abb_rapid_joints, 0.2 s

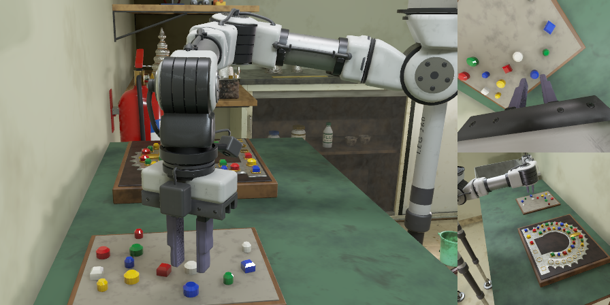R joints 26 99 -95 103 97 -84 21, 693 215 65, 0 -1 -100, -83 56 -1, 27. Torso joints 594. Base. Camera 743 753 364, -17 -94 -28, -98 18 1
MoveAbsJ [25.9,98.7,-94.9,103.4,97.0,-83.5,20.6], vmax, fine, tool0;
g_MoveTo 26.6;
Set_torso [594.4];
Set_base [0.0,0.0,0.0];

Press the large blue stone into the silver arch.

MoveAbsJ [25.8,97.9,-95.4,103.5,96.1,-82.9,20.9], vmax, fine, tool0;
Set_base [0.0,-0.1,0.0];
